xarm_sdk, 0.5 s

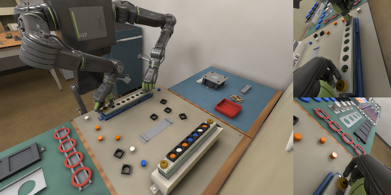R 347 -107 41, 1 -1 -100, 17 -99 1, 18, tips 17 24 106, 17 70 108, 6 44 74, -10 41 66, -21 39 59. L 350 170 40, 0 -1 -100, -45 89 -1, 18, tips 17 -24 107, 17 -70 108, 6 -43 74, -10 -41 66, -21 -39 59. Base. Camera 870 -289 520, -60 52 -61, 65 76 1
right.set_servo_cartesian([346.8, -106.9, 41.2, 179.3, -0.2, 9.7])
right.set_gripper_position(159)
right.move_thumb(16.9, 24.0, 106.2)
right.move_index(16.8, 70.3, 108.1)
right.move_middle(6.4, 43.7, 73.9)
right.move_ring(-10.2, 40.6, 66.2)
right.move_little(-21.2, 39.2, 59.4)
left.set_servo_cartesian([349.8, 169.8, 40.2, -179.5, -0.2, -153.4])
left.set_gripper_position(162)
left.move_thumb(17.4, -23.6, 106.6)
left.move_index(16.8, -70.3, 108.1)
left.move_middle(6.3, -43.5, 73.8)
left.move_ring(-9.7, -40.6, 66.1)
left.move_little(-21.3, -39.1, 59.3)
base.move(0.0, 0.0, 0.0)

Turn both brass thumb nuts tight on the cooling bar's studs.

right.set_servo_cartesian([346.9, -108.4, 41.4, 179.8, 0.2, 54.3])
right.set_gripper_position(162)
right.move_thumb(16.7, 24.3, 106.3)
right.move_index(16.4, 70.3, 108.0)
right.move_middle(6.4, 43.8, 73.7)
right.move_ring(-10.2, 40.6, 66.4)
right.move_little(-21.5, 39.4, 58.9)
left.set_servo_cartesian([349.6, 171.0, 40.2, -179.8, 0.0, -108.3])
left.set_gripper_position(166)
left.move_thumb(17.3, -24.5, 106.6)
left.move_index(16.7, -70.3, 108.1)
left.move_middle(6.4, -44.2, 73.2)
left.move_ring(-9.8, -40.8, 65.8)
left.move_little(-21.0, -39.3, 59.3)
base.move(0.1, 0.0, 0.0)
